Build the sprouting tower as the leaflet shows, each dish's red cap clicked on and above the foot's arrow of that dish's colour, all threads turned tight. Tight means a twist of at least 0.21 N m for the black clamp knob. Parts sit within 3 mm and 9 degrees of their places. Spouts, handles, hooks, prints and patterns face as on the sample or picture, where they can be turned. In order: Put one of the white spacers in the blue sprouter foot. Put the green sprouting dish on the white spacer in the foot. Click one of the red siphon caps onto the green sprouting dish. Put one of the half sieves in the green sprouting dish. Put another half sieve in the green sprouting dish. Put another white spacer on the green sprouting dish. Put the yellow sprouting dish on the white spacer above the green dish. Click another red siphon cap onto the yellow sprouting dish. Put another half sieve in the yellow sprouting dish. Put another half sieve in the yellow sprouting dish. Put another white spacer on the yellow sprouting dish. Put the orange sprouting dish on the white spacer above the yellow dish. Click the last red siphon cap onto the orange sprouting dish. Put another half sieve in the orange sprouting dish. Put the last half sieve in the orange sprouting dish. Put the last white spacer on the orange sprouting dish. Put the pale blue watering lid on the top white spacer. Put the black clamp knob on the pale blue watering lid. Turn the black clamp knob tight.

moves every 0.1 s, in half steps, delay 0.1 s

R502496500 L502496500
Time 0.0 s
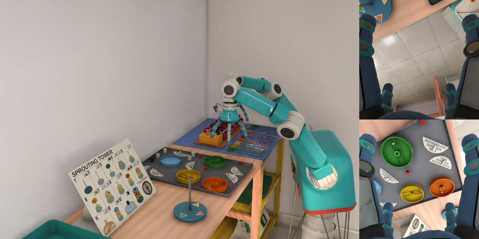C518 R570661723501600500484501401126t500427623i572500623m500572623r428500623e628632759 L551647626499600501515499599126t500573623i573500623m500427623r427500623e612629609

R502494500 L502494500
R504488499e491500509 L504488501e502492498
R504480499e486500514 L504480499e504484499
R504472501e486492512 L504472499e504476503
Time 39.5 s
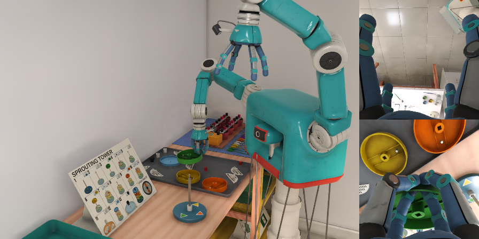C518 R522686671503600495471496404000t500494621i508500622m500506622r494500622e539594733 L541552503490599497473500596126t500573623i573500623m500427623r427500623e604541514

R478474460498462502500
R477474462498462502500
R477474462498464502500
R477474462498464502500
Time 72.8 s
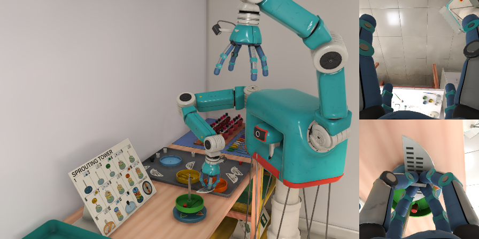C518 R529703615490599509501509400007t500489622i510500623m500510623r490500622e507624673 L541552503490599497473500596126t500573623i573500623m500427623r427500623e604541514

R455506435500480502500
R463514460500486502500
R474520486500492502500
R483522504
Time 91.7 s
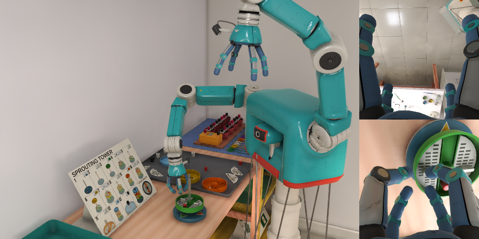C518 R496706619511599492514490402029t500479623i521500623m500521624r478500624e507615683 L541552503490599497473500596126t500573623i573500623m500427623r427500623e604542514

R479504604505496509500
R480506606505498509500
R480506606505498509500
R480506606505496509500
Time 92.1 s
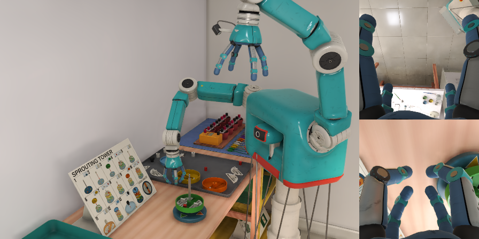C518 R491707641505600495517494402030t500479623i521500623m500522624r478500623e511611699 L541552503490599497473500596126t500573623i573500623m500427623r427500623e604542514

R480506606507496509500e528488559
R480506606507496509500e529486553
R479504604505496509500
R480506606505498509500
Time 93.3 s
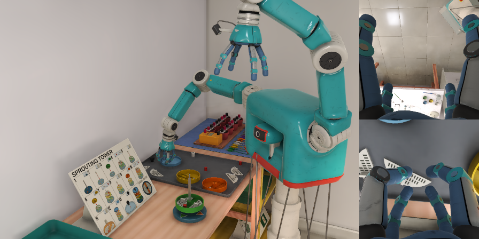C518 R477713711485599508524511403030t500479623i521500623m500522624r478500623e531608730 L541552503490599497473500596126t500573623i573500623m500427623r427500623e604541514

R481504604505498509500
R479504604507498509500
R478506606507496509500e507518507
R479506602507496509500
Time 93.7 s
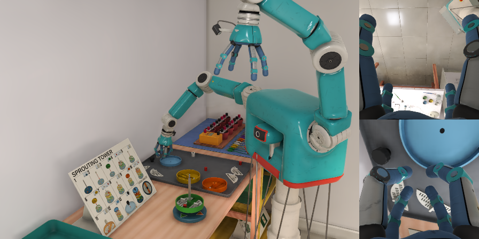C518 R472715734479597511525517405030t500479623i521500623m500522624r478500623e535611734 L541552503490599497473500596126t500573623i573500623m500427623r427500623e604541514

R480504596507496509500
R484502579505498507500
R490500555503498505500
R494500527
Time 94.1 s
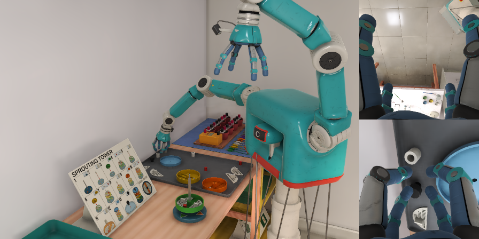C518 R468716755473595515526522406030t500479623i521500623m500522624r478500623e536618735 L541552503490599497473500596126t500573623i573500623m500427623r427500623e604541514

R499498510
R502498502500500502500
hold
hold
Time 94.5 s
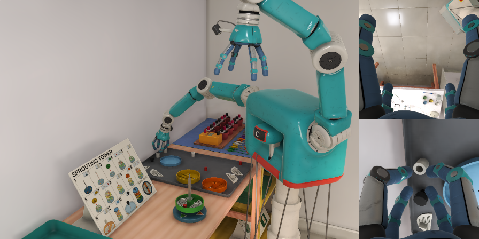C518 R467716759472595515526523406030t500479623i521500623m500522624r478500623e537620736 L541552503490599497473500596126t500573623i573500623m500427623r427500623e604541514

R500498498500506500500
R500500498500512500500
R498508498500516500500
R498518500502518500500
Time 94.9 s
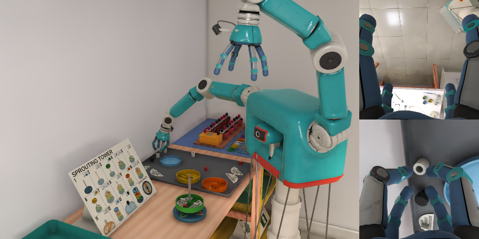C518 R467717759472595516522523405030t500479623i521500623m500522624r478500623e536620735 L541552503490599497473500596126t500573623i573500623m500427623r427500623e604541514

R493530505502512500500
R489536506
R491534507
R493526505
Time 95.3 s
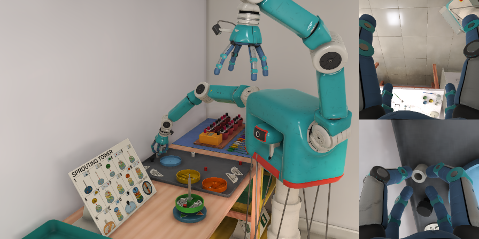C518 R466723760474595519514524404030t500479623i521500623m500522624r478500623e533626732 L541552503490599497473500596126t500573623i573500623m500427623r427500623e604541514

R497512504
hold
Rm500501500
Rt500504500i495500500m500495500r504500500
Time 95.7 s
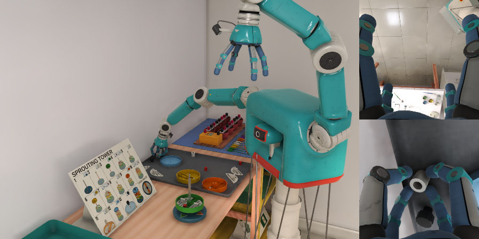C518 R465727760474595519514523404030t500479623i521500623m500521623r478500623e532631731 L541552503490599497473500596126t500573623i573500623m500427623r427500623e604541514

Rt500505500i494500500r505500500
Rt500505500m500494500r505500500
Rt500505500i494500500m500494500r505500500
Rt500505500i494500500m500494500r505500500
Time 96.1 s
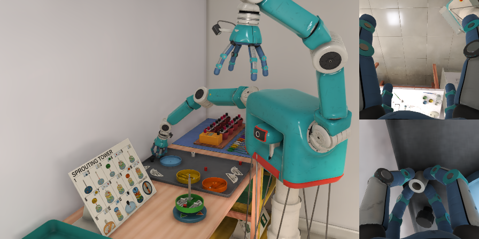C518 R465727760474595519514524404021t500483623i517500624m500517624r482500623e532631731 L541552503490599497473500596126t500573623i573500623m500427623r427500623e604541514

Rt500503499i495500498m500495498r504500498
Rt500507496i490500494m500489494r510500495
Rt500511493i484500490m500483490r516500491
Ri483500490m500483489r516500491
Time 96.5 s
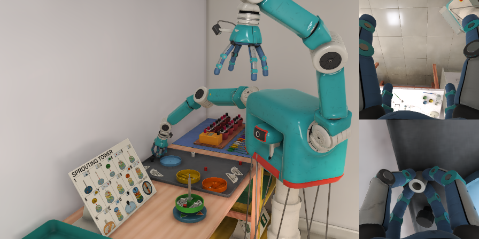C518 R465727760474594519514524404017t500485623i515500623m500515624r484500623e532631731 L541552503490599497473500596126t500573623i573500623m500427623r427500623e604541514

Ri484500491m500483490
Rm500484491r515500492
hold
hold
R505484497
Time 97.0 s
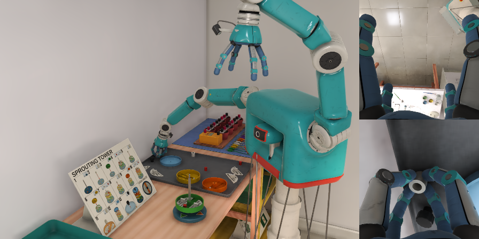C518 R465727760474594519514524404016t500485622i514500623m500514623r485500622e532631731 L541552503490599497473500596126t500573623i573500623m500427623r427500623e604541514

R509468491e502460510
R517448480e512430516
R525438465498496500500e517420519 Le500500500
R529446438498492498500e520424515
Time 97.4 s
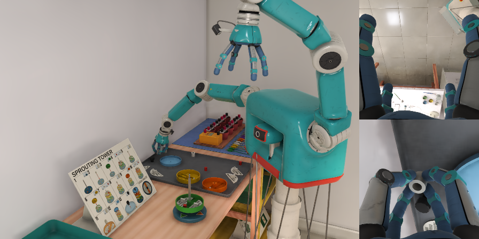C518 R467719757473594519514524404016t500485622i514500623m500514623r485500622e533622733 L541552503490599497473500596126t500573623i573500623m500427623r427500623e604541514

R531460414499488496500
R530466403501486496500
R531468399501486496500
R531468397498486498500
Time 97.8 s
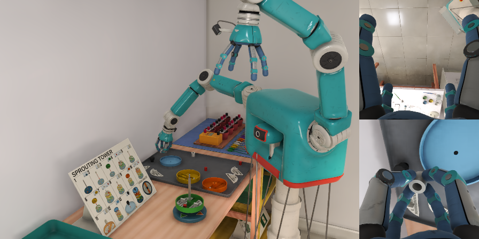C518 R473710738473595517524523406016t500485622i514500623m500514623r485500622e537608735 L541552503490599497473500596126t500573623i573500623m500427623r427500623e604541514

R531468401498484498500
R529468399499484496500
R527468399499486496500e492482489
R529468399500486498500
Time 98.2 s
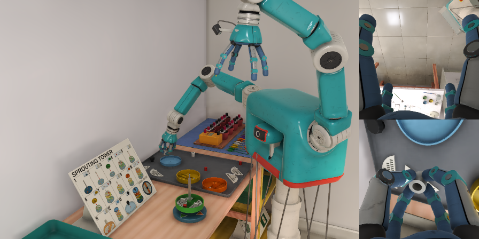C518 R479703716474596513535522409016t500485622i514500623m500514623r485500622e540603736 L541552503490599497473500596126t500573623i573500623m500427623r427500623e604541514

R529468399500484498500
R529468401498484498500
R529468399498484498500
R529468399500486498500
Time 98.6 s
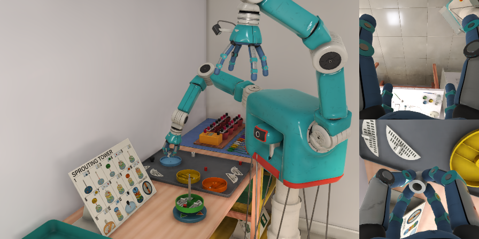C518 R485697694474596510545521413016t500485622i514500623m500514623r485500622e537600733 L541552503490599497473500596126t500573623i573500623m500427623r427500623e604542515

R529468399500486498500e462486458
R529468401498484498500
R529466401498484498500
R529466399500486498500
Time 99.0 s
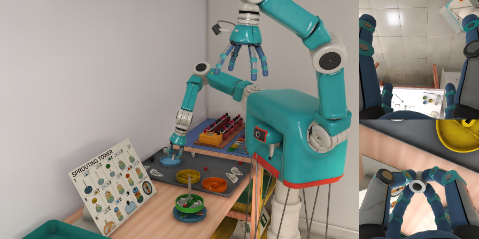C518 R491690672474596506555520419016t500485622i514500623m500514623r485500622e529597725 L541552503490599497473500596126t500573623i573500623m500427623r427500623e604542515

R529468399500486498500
R529468399498484498500
R529468401498484500500e464484428
R529466399500484500500e466480418
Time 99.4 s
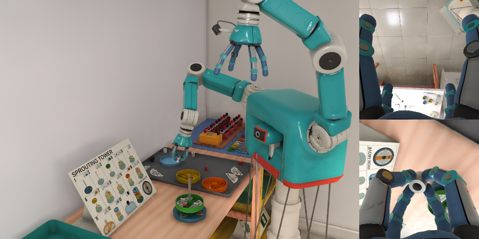C518 R497684650475597503564519426016t500485622i514500623m500514623r485500622e520595712 L541552503490599497473500596126t500573623i573500623m500427623r427500623e604542515

R529466401500486500500e470484417
R529466399498486500500e476486416
R529468401498484500500
R529468401500484500500
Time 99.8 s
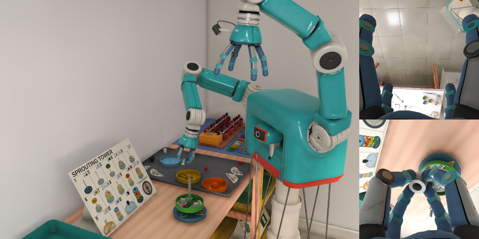C518 R503677628474597500572519434016t500485622i514500623m500514623r485500622e513591694 L541552503490599497473500596126t500573623i573500623m500427623r427500623e604541514

R528470407500486500500
R523482425498488500500
R516498446498492500500
R508512471500496500500r514500493
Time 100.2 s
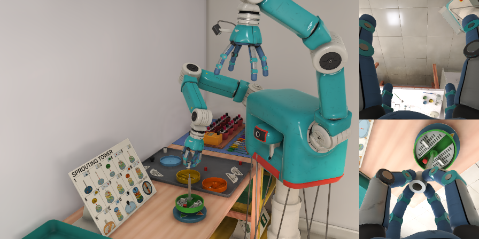C518 R508672609475597497579519441016t500485622i514500623m500514623r485500622e511590677 L541552503490599497473500596126t500573623i573500623m500427623r427500623e604542515

R503520492500498500500
R502514500
R502504502
hold
